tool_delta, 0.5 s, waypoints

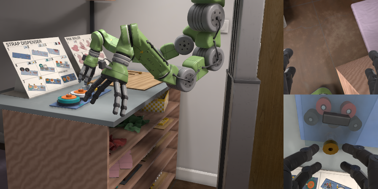R -306 389 1841, -34 94 5, -15 0 -99, 39, tips 19 -27 147, 18 28 147, -18 25 147, -18 -25 147. L -119 316 1100, -33 91 -26, -75 -8 66, 126, tips 18 74 147, 18 -74 147, -18 -74 147, -18 74 147. Base. Camera 449, 1 24 97, 100 -3 0

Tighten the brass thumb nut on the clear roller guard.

R515501502495537473499t500500500i500500500m500502500r500499500 L500500500 B500500500
